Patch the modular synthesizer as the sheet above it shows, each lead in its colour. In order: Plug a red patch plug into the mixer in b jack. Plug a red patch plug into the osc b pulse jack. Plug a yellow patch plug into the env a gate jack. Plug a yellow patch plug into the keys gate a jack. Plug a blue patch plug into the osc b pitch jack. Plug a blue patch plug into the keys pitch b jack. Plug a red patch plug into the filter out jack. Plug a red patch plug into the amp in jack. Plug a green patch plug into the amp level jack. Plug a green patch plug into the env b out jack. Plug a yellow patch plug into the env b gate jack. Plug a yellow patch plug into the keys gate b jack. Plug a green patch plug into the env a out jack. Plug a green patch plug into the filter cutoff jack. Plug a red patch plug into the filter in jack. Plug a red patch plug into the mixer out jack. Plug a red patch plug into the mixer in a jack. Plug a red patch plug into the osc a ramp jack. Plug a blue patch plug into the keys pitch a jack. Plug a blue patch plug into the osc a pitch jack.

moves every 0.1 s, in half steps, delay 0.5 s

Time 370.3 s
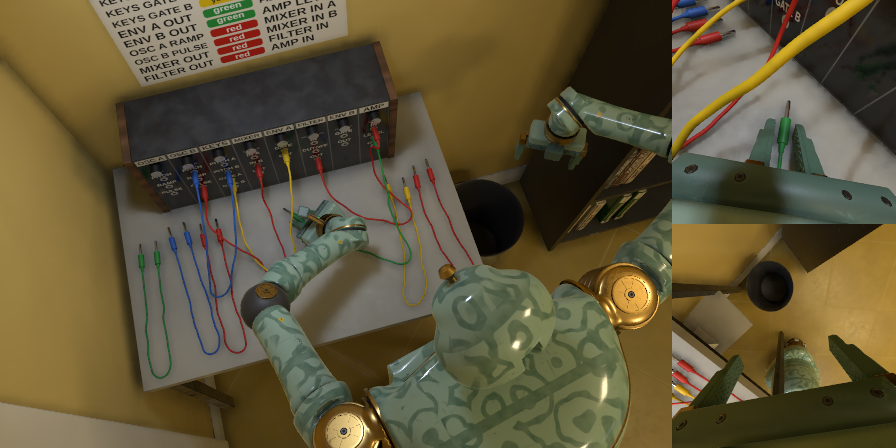C569 R596830410500600500597500475110e649753366 L451856390438564545559500581023e446784315

L511486494
L519468487500500500500e490480501
L529452480
L535438473
L535426473
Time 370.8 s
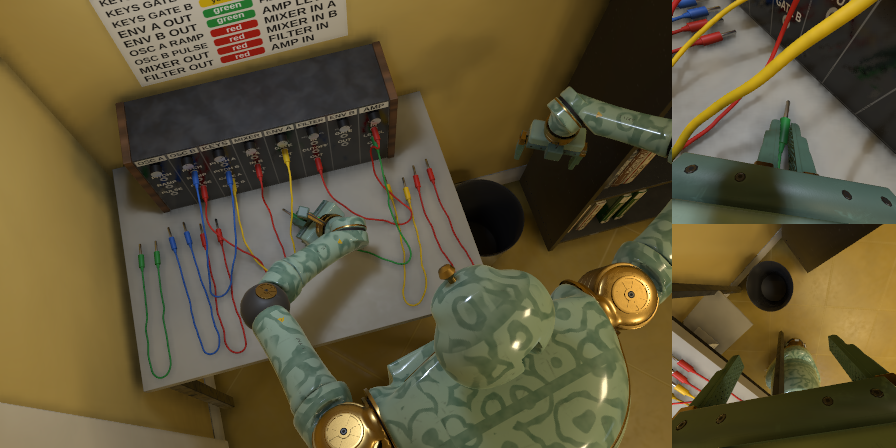C569 R596830410500600500597500475110e649753365 L451856389438564545559500581012e446784315

L528414478
L522404484
L517398488e485444505
L512396492e487438506
L508398497501502502500
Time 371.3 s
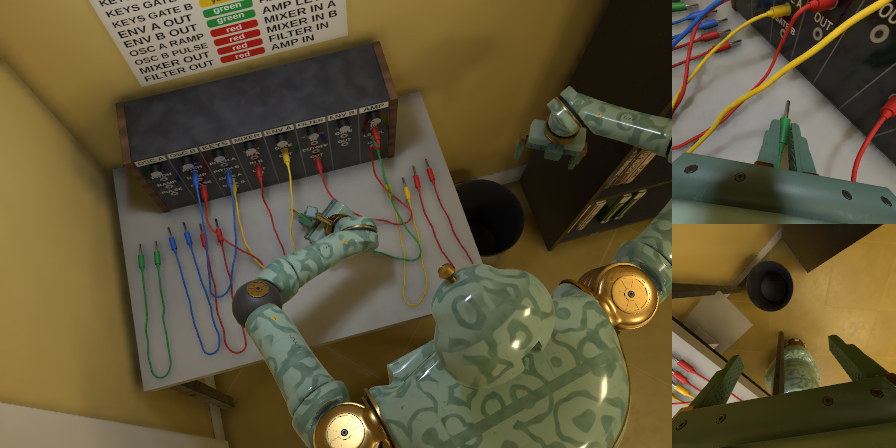C569 R596830410500600500597500475110e649753365 L458843384438564545559500581012e442778315

L504404501501504502500
L502414506504510505500
L499430509506516506500
L499448511507520508500
L499462509507522508500
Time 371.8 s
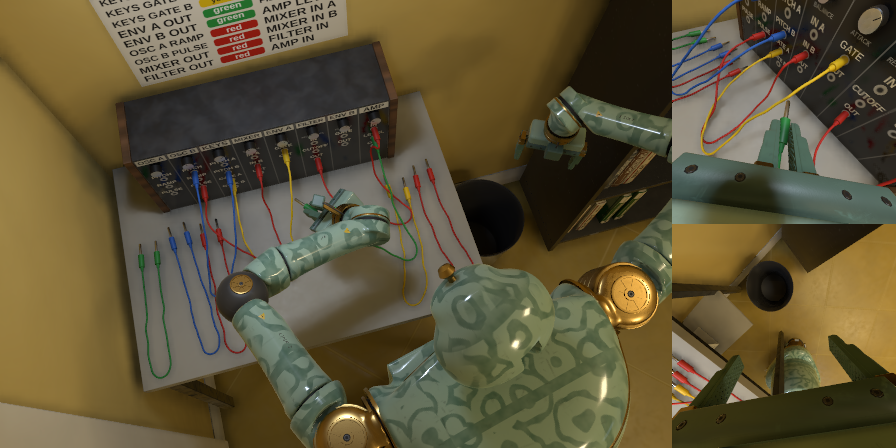C569 R596830410500600500597500475110e649753365 L463818381439564546560500580012e438764316

L498476507507518508500
L498486505506512504500
L501492502503506503500
L500496500
L500500500500502500500
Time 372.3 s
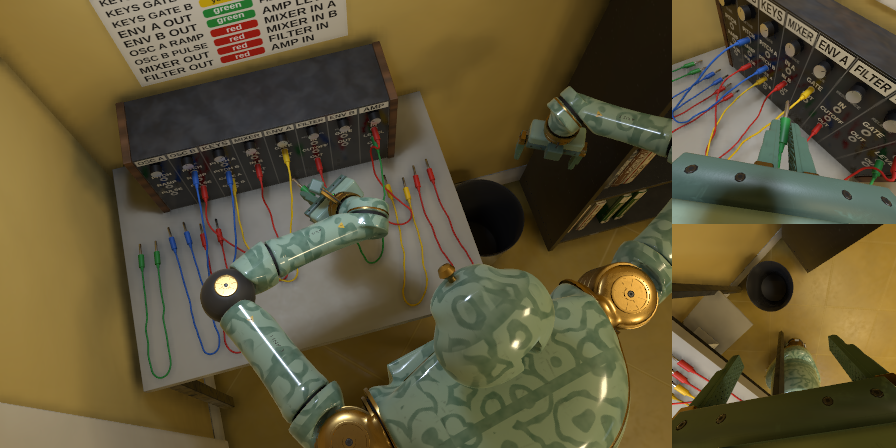C569 R596830410500600500597500475110e649753365 L463801384443559557571500571012e434756313

hold
hold
L501498497
hold
L504500501
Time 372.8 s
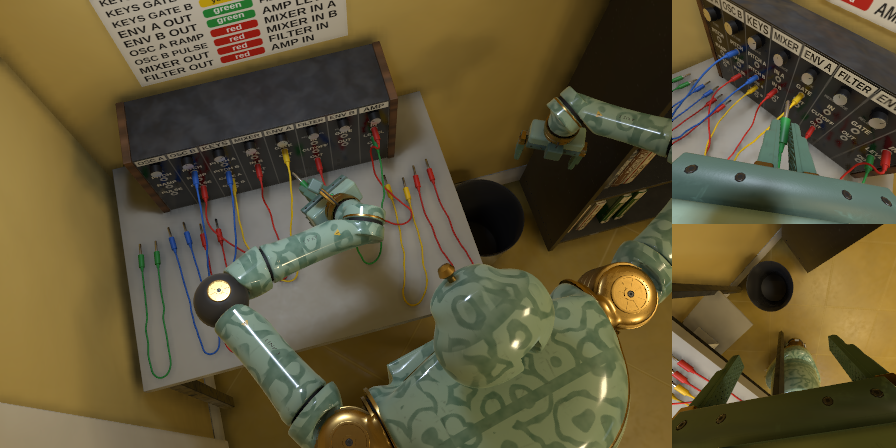C569 R596830410500600500597500475110e649753365 L463800384445556562575500566012e432756311

L510506505500504500500
L520512510497512499500
L536522517497520497500
L548530524497528497500
L558536527495532498500
L565538529494536496500
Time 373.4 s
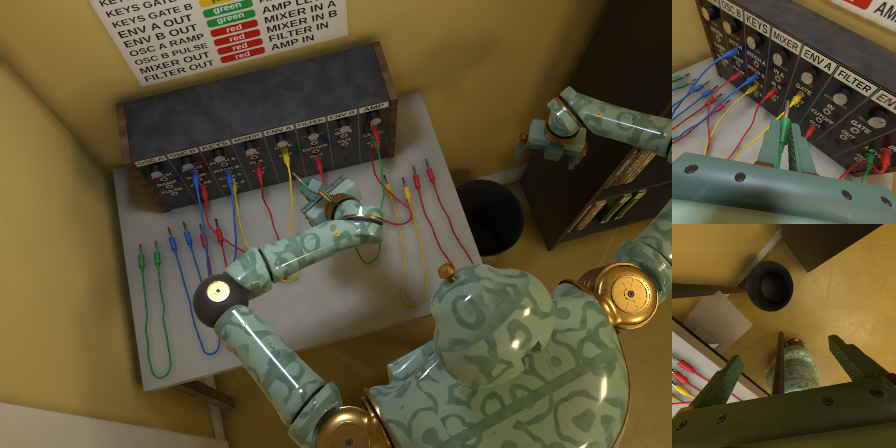C569 R596829410500600500597500475110e649753365 L463800385445556562575500566012e433756312

L565538529494536496500
L561538530494536496500
L551540531495530498500
L537540534497524497500
L521540537497514499500
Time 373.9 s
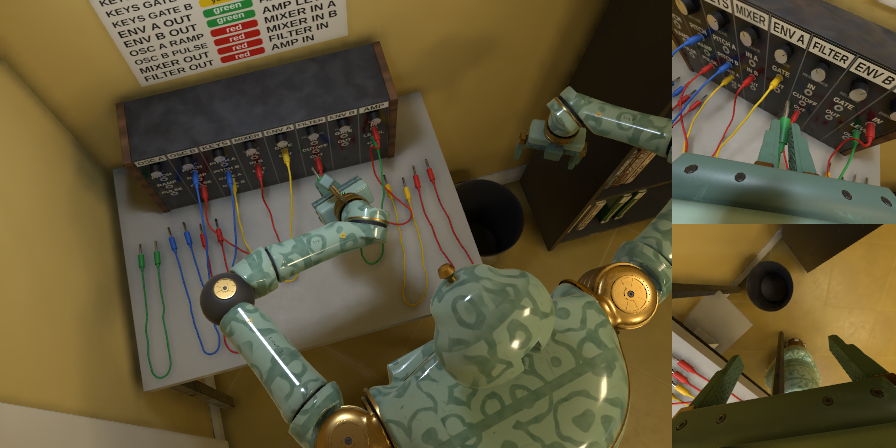C569 R596830410500600500597500475110e649753365 L474807390460560570587501549012e436761314

L505540539499508498500
L498536537
L494530532
L495522523
L494514515
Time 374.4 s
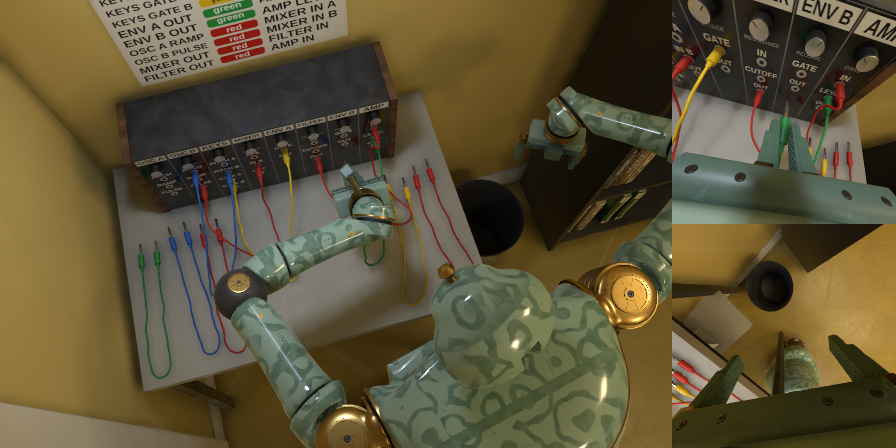C569 R596830410500600500597500475110e649753365 L487818399481564574597500525012e440766317

hold
hold
hold
hold
L499498503
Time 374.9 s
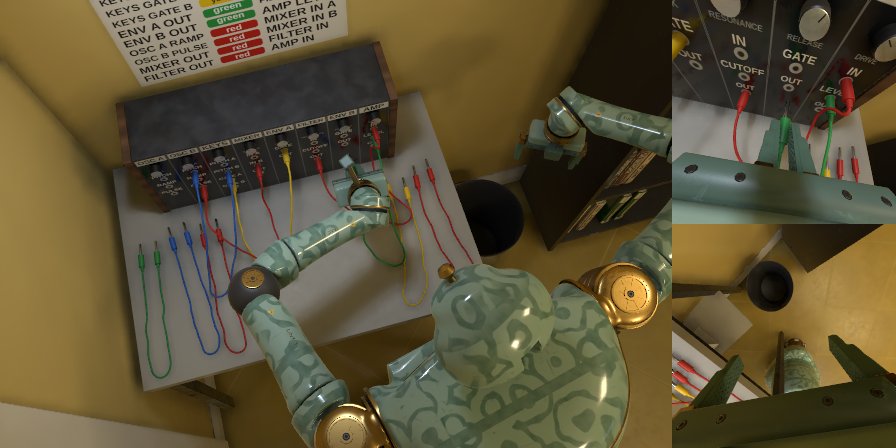C569 R596830410500600500597500475110e649753365 L487826407483564575597500523012e444770319

L498498507498500501500
L497498516
L493498522
L492500526499500498500
L493500528
L491498530
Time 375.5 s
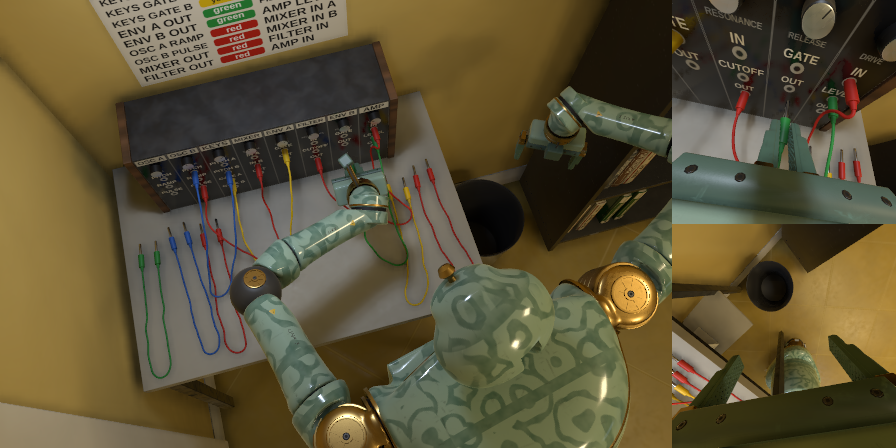C569 R596830410500600500597500475110e649753365 L486826408483564575597500523012e445770319

L490498533
L491498535
L491498535
L491498530
L492500526
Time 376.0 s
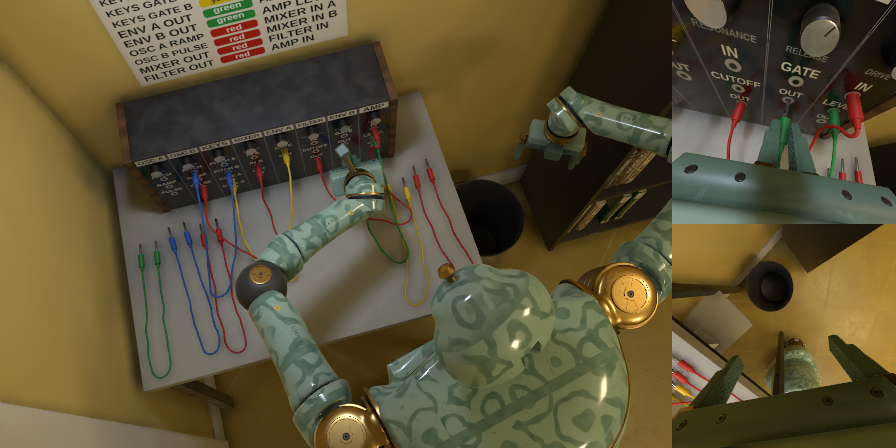C569 R596830410500600500597500475110e649753365 L484826414483565574597499523012e448769321

hold
L493500522503498501500
hold
L494500519
L496498508
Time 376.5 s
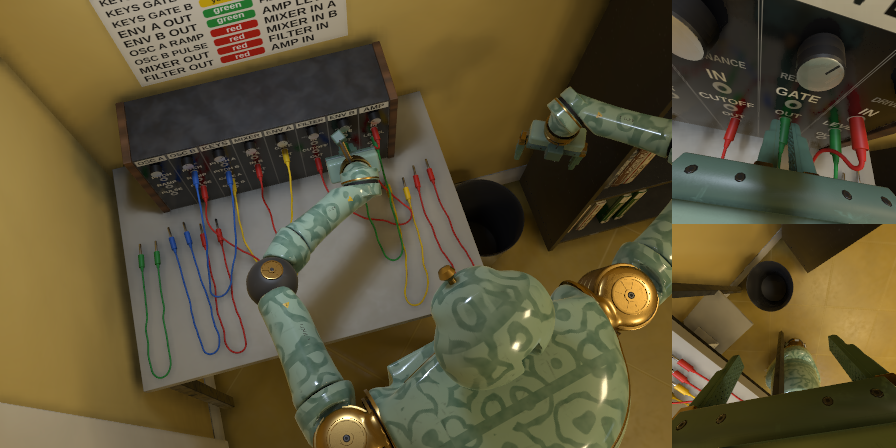C569 R596829410500600500597500475110e649753365 L483826420483566573597499523012e452769323

L501498496
L502498493
hold
hold
hold
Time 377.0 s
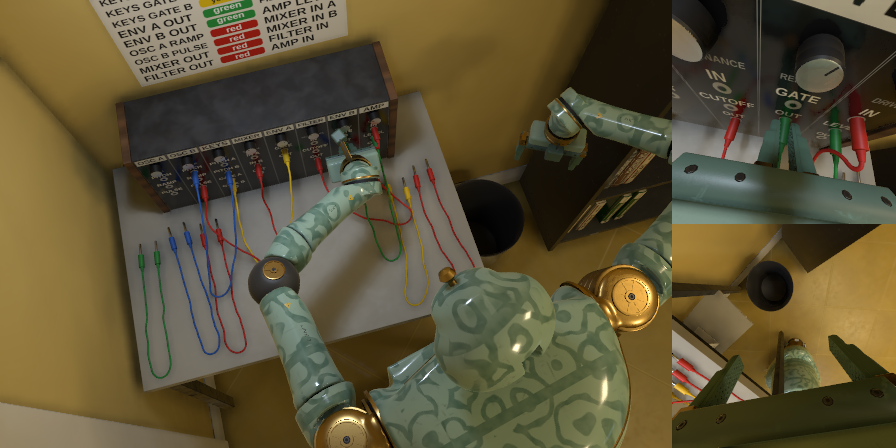C569 R596829410500600500597500475110e649753365 L483826420483567573597500523012e452769323

L502498495500500500511
hold
hold
hold
L499498498
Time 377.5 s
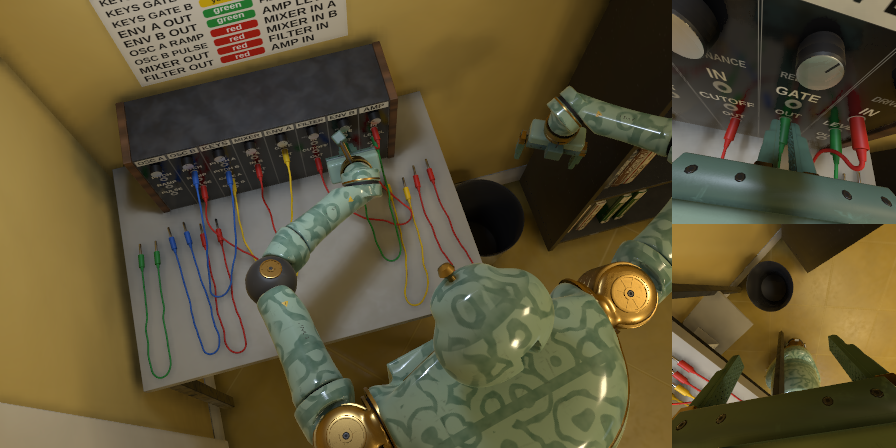C569 R596830410500600500597500475110e649753366 L483826420483565574597500523012e451769323

L500492494
L504484486
L507472470
L510460454e470470487
L515452438
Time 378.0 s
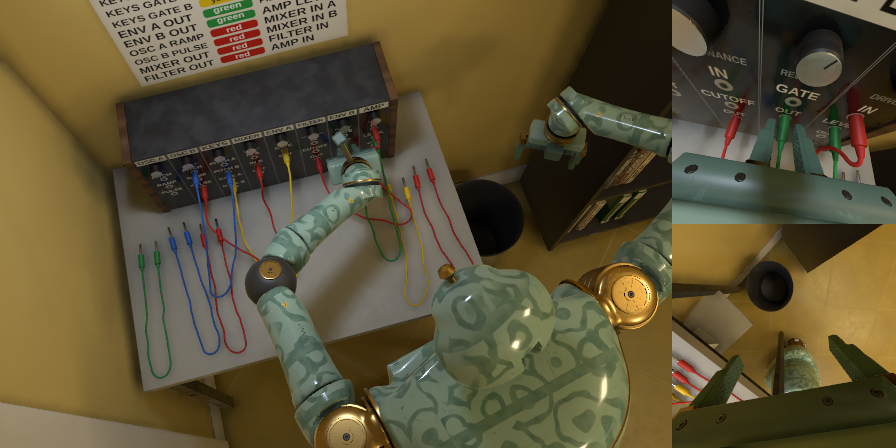C569 R596830410500600500597500475110e649753365 L483826419483565574597500523023e451769323

L520452423
L526462415
L533474417500500500500
L546498425
L558520434500498500500
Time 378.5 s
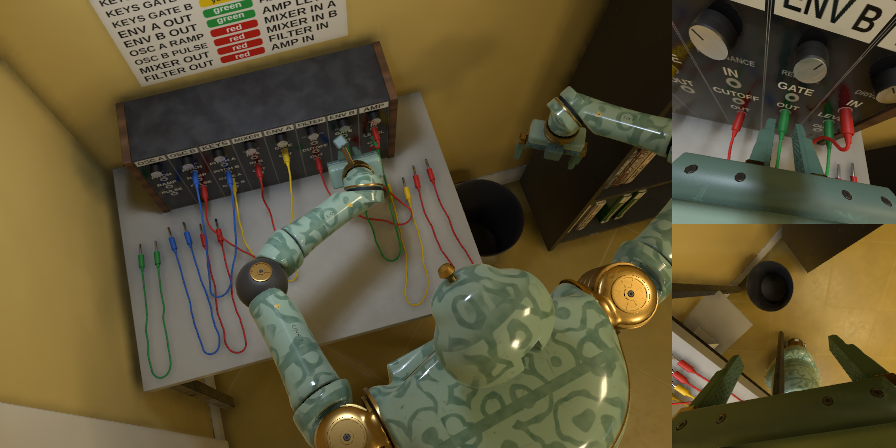C569 R596829410500600500597500475110e649753366 L485819412483565574597500523023e445764320

L568540439
L572550446501496502500
L572554452
L569554455500498500500
L555550469
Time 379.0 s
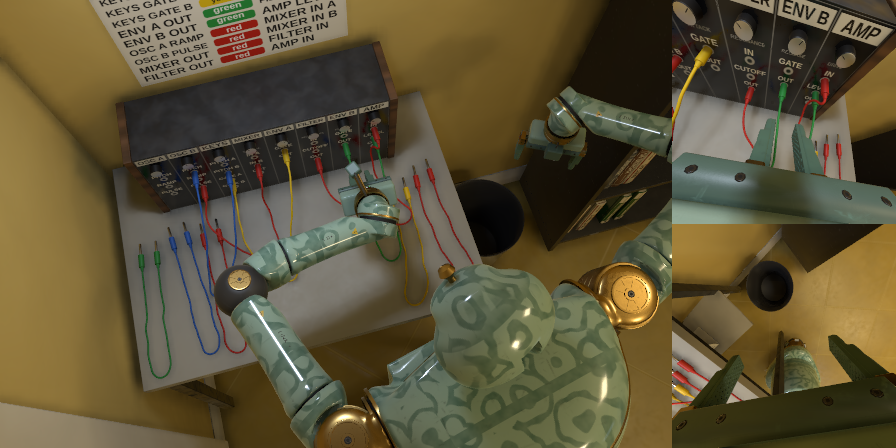C569 R596830410500600500597500475110e649753366 L493814392483565574597499523023e441763318

L539544485500498500500
L521532499
L506520506
L499508504
L498502501
